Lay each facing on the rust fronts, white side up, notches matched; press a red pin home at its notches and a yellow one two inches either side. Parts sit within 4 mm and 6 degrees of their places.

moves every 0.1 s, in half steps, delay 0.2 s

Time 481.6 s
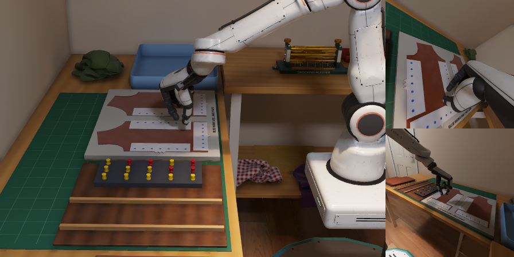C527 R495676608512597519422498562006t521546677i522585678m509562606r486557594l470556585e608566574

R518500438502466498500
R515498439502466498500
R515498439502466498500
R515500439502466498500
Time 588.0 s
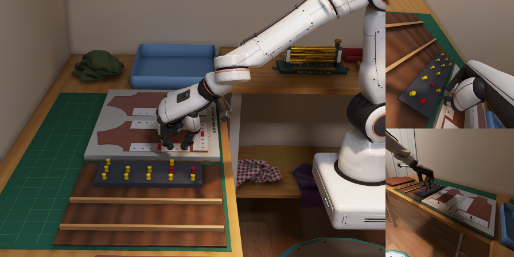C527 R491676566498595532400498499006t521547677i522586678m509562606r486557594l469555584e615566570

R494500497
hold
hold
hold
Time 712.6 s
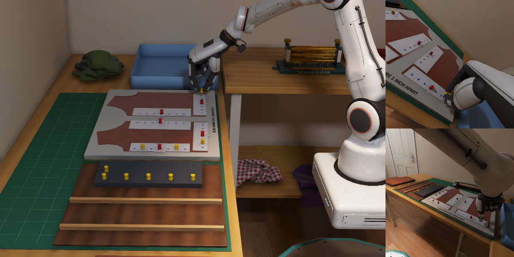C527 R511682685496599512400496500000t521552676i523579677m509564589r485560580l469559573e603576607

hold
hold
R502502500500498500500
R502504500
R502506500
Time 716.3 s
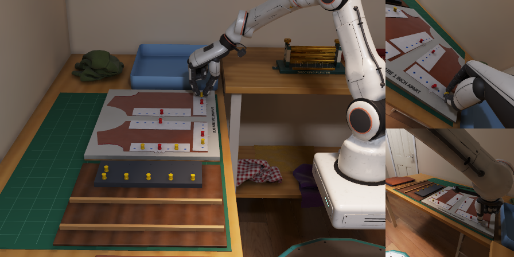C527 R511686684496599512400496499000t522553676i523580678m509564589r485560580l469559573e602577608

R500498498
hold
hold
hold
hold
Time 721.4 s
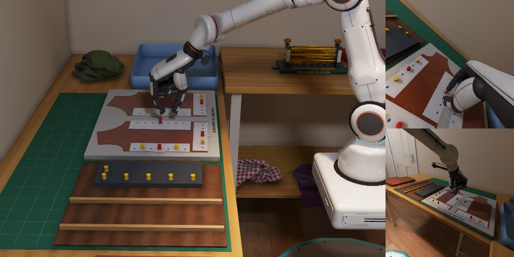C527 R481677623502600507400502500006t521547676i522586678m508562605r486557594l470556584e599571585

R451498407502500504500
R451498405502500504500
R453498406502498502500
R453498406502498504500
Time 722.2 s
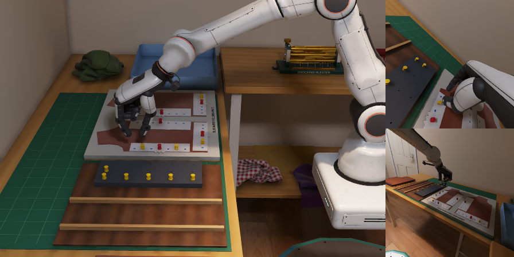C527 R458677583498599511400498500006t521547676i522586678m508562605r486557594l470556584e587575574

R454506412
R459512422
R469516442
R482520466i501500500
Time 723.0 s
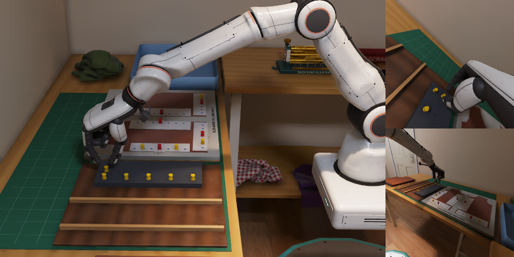C527 R444683556497599513400497500006t521547676i523586678m508562605r486557594l470556584e575583566

hold
hold
hold
R502498504
R503498506
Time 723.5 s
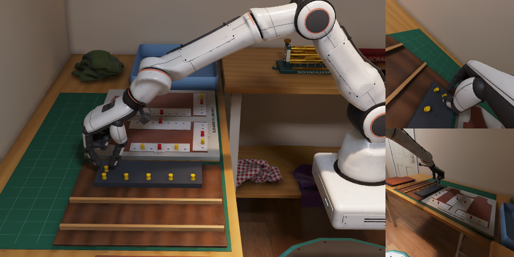C527 R444683556497599512400496500006t521547676i523586678m508562605r486557594l470556584e575583566

hold
hold
hold
R500502500502500500500
R500510500
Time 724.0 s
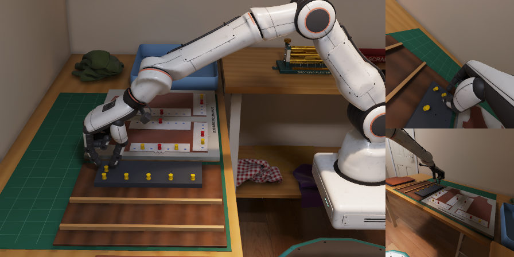C527 R444683556496599512400496500006t521547676i523586678m508562605r486557594l470556584e575583566

R502514500
R502514502
hold
hold
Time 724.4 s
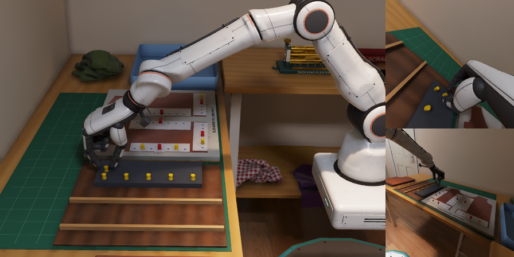C527 R444686556497599513400496500006t521547676i523586678m508562605r486557594l470556584e574584566

R502498500
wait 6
Rt500504500i500495500
hold
Rt500504500i500494500
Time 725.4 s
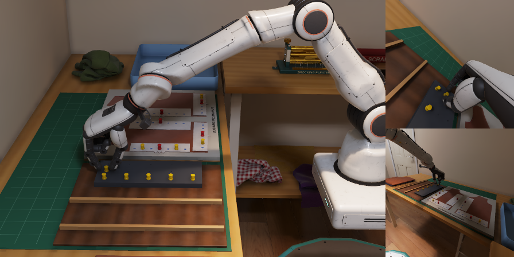C527 R444687556496599513400496500006t521547676i523586678m508562605r486557594l470556584e574584566

Rt500504500i501494500
Rt500500499i500498499
R502500502t500507498i501492497m500500498r500500498l500500499
Rt501515495i502485494m501500495r500500496l501500496
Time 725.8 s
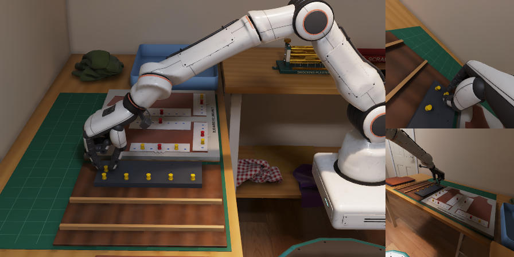C527 R444686556496599513400496500000t521550677i523580679m508562605r486557594l470556584e574584566

Rt502520494i503482493r500500496
R502490500m500500495r500500496l501501496
R502474500t502519494i503482493m500500496r500500496l501501496
R507458507m500500496r500500496
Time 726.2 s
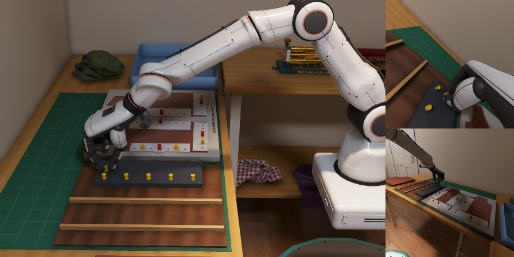C527 R444687556497599513400497500000t521552676i523579678m509562601r486557590l470556581e574584566

R514448520m500500496r500501496l500501497
R527448542m500500496r500501496l500501497
R543460564m500500496r500501496l500501497
R551474581m500500496r500501496l500501497
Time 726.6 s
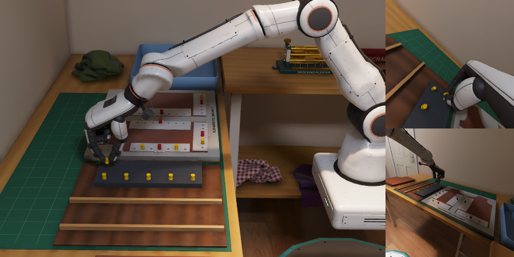C527 R446678559496599513400496500000t521552676i523579678m509562596r486557585l470557577e580580568

R556482587m500501496
R556490587r499502498l500501498
R558496588
R558498590
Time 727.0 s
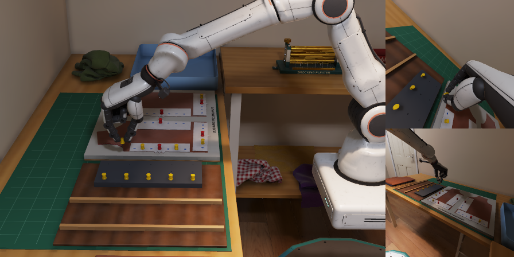C527 R457672576496599513400496500000t521552676i523579678m509563591r486558581l469559573e591573574

R556498585m500501499r500502499
R558498588
R558498588
R558498588500500498500
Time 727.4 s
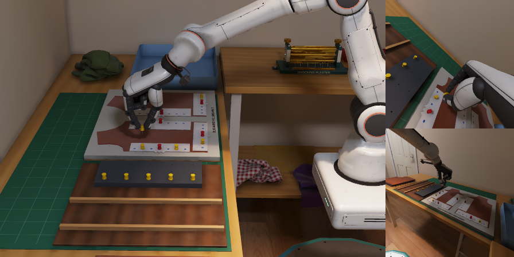C527 R469672595496599513400496500000t521552676i523579678m509564590r486560580l469559572e601570578

R558500588
R558500590
R556498585
R560500588
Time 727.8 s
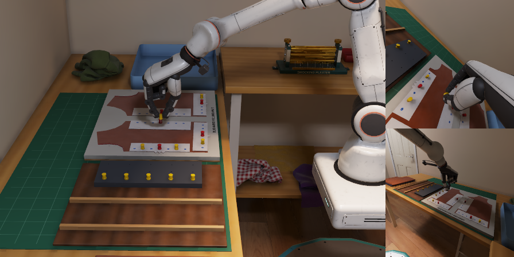C527 R482672614496599512400496500000t521552676i523579678m509564589r486561580l469559572e608568581

R558500588
R556500585
R556502587
R556506585
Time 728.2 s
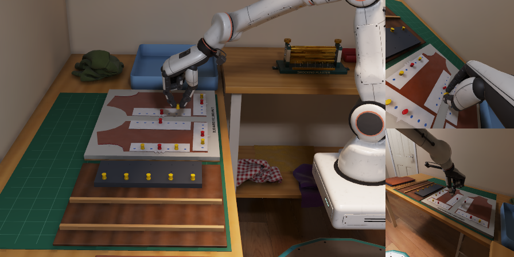C527 R494672633496599512400496500000t521552676i523579678m509564589r486561580l469559572e612567583

R556510585
R549518577
R541526561t503519493
R528532538
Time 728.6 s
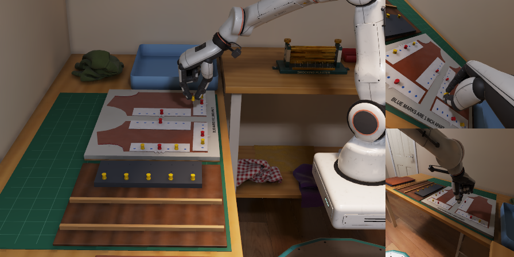C527 R506674652496599512400496500000t521552676i523579678m509564589r486561580l469559572e612568588

R514534518
R504526502
R500512498
hold
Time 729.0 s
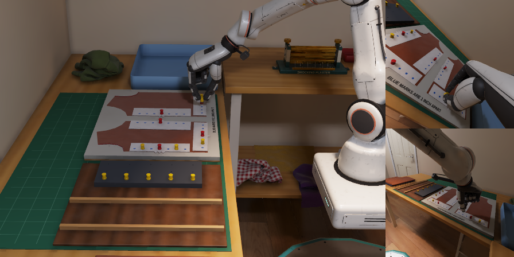C527 R511681659496599512400496500000t522552676i523579678m509564589r486561580l469559572e610569592

hold
hold
hold
R500498496
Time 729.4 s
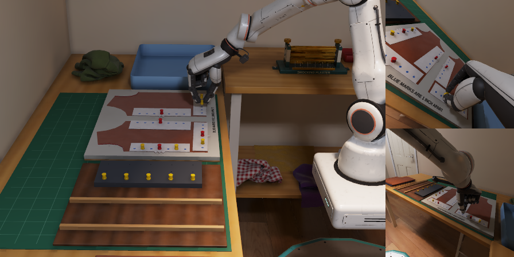C527 R511682659497599512400497500000t522552676i523579678m509564589r486561580l469559572e610569592

hold
hold
hold
R500502498
R500506500
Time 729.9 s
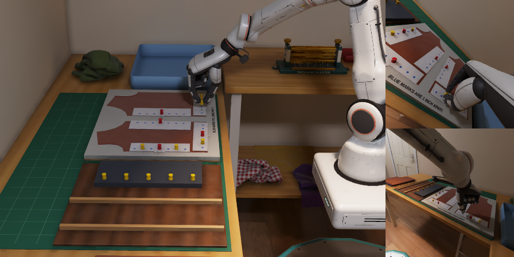C527 R511682659497599512400497500000t522552676i523579678m509564589r486561580l469559572e610569592

R500506500
R502504500
R502502498
hold
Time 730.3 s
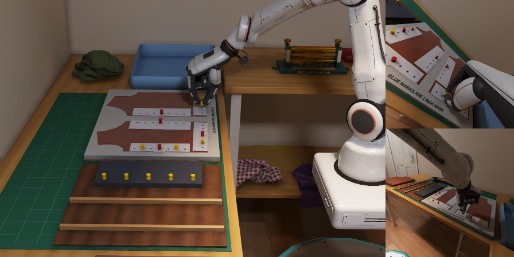C527 R511683659497599512400497500000t522552676i523579678m509564589r486561580l469559572e609569592

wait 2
R500500498
hold
R502502500
R502502500
hold
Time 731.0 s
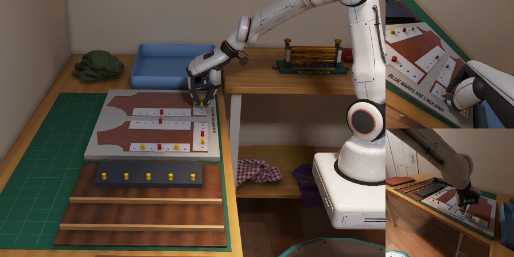C527 R511684659497599512400497500000t522552676i523579678m509564589r486561580l469559572e609569592

R500502498
hold
R502502498
hold
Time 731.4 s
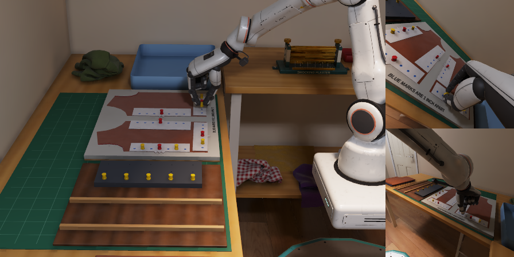C527 R511684659497599512400497500000t522552676i523579678m509564589r486561580l469559572e609570592

R500500500
hold
hold
hold
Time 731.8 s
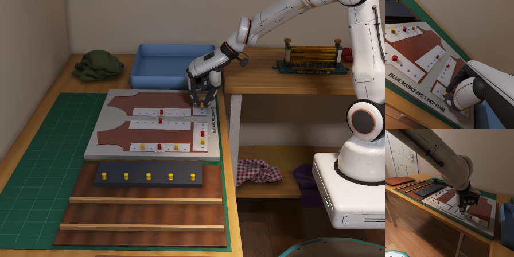C527 R511685659497599512400497500000t522552676i523579678m509564589r486561580l469559572e609570593

R502502500
R502504500
R502508498
R500508498
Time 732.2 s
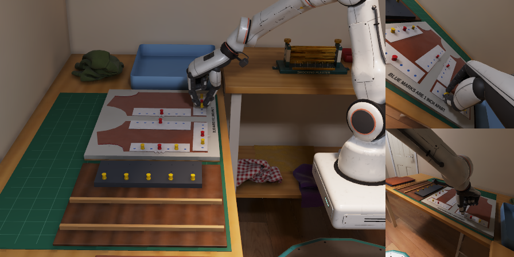C527 R511685659497599512400497500000t522552676i523579678m509564589r486561580l469559572e609570593

hold
hold
Rt503514496i502486495
Rt501505499i501495499
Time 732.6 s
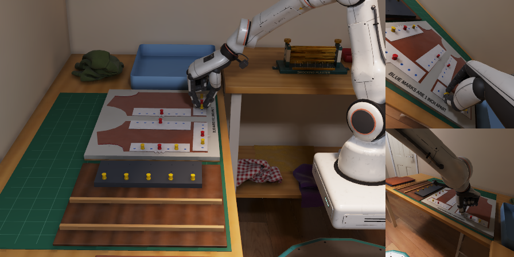C527 R511686659497599512400497500000t521552676i523579678m509564589r486561580l469559572e608570593

Rt500499500i500501500
Rt500499500i500501500
Rt500498500i500502500
Rt500498500i500502500
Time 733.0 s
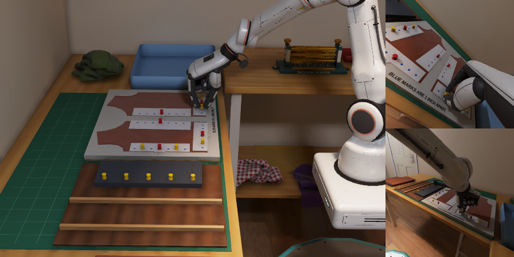C527 R511686659497599512400497500001t521550676i523580678m509564589r486561580l469559572e608570593

Ri499503500
Rt500498500
R502498500t500499500i499503500m500500503r500499502l500499502
Ri500503500m500498506r500496505l500498505
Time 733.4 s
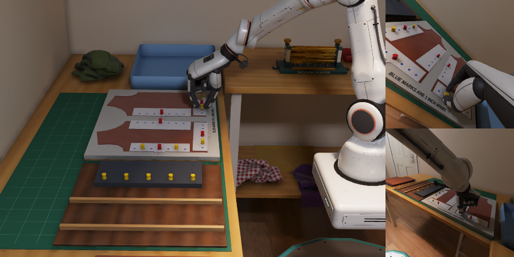C527 R511686659497599512400497500005t521548676i522583678m509564589r486561580l469559572e608570593

R500496500498498500500m500498511r500497509
R500488500494498497500m500499506r500499506l501498507
R502480502493500493500r500500504l501500505
R507474505491502491500m499500503r500500503l500500504
